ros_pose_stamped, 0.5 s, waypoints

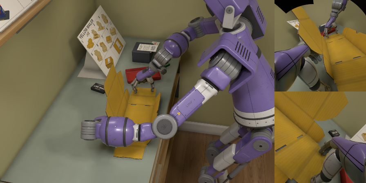R 481 -43 838, 0 0 -100, 92 38 0, 72, tips 14 3 124, 23 90 125, 6 89 125, -10 40 65. L 495 342 871, -13 -28 -95, -43 88 -20, 76, tips 15 -2 124, 23 -93 125, 6 -92 125, -10 -40 66. Base. Camera -61 1258 1921, 32 -72 -61, -92 -38 -4
right_pose: {position: {x: 0.4810, y: -0.0428, z: 0.8379}, orientation: {x: -0.555, y: -0.832, z: 0.001, w: 0.001}}
right_gripper: {position: 0.0717}
right_thumb: {thumb_x: 0.0144, thumb_y: 0.0031, thumb_z: 0.1242}
right_index: {index_x: 0.0234, index_y: 0.0905, index_z: 0.1251}
right_middle: {middle_x: 0.0062, middle_y: 0.0892, middle_z: 0.1251}
right_ring: {ring_x: -0.0099, ring_y: 0.0401, ring_z: 0.0651}
left_pose: {position: {x: 0.4951, y: 0.3424, z: 0.8709}, orientation: {x: 0.209, y: -0.966, z: 0.123, w: 0.093}}
left_gripper: {position: 0.0757}
left_thumb: {thumb_x: 0.0152, thumb_y: -0.0016, thumb_z: 0.1244}
left_index: {index_x: 0.0231, index_y: -0.0925, index_z: 0.1254}
left_middle: {middle_x: 0.0062, middle_y: -0.0920, middle_z: 0.1253}
left_ring: {ring_x: -0.0101, ring_y: -0.0403, ring_z: 0.0663}
base: {forward: 0.0000, left: 0.0000, turn_left: 0.000}

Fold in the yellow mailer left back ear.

right_pose: {position: {x: 0.4810, y: -0.0441, z: 0.8489}, orientation: {x: -0.556, y: -0.832, z: 0.000, w: 0.001}}
right_gripper: {position: 0.0747}
right_thumb: {thumb_x: 0.0148, thumb_y: 0.0025, thumb_z: 0.1243}
right_index: {index_x: 0.0234, index_y: 0.0908, index_z: 0.1251}
right_middle: {middle_x: 0.0061, middle_y: 0.0917, middle_z: 0.1255}
right_ring: {ring_x: -0.0099, ring_y: 0.0401, ring_z: 0.0662}
left_pose: {position: {x: 0.4995, y: 0.3514, z: 0.8677}, orientation: {x: 0.256, y: -0.951, z: 0.137, w: 0.108}}
left_gripper: {position: 0.0760}
left_thumb: {thumb_x: 0.0152, thumb_y: -0.0015, thumb_z: 0.1243}
left_index: {index_x: 0.0232, index_y: -0.0923, index_z: 0.1254}
left_middle: {middle_x: 0.0062, middle_y: -0.0917, middle_z: 0.1259}
left_ring: {ring_x: -0.0101, ring_y: -0.0406, ring_z: 0.0658}
base: {forward: -0.0003, left: -0.0004, turn_left: 0.000}
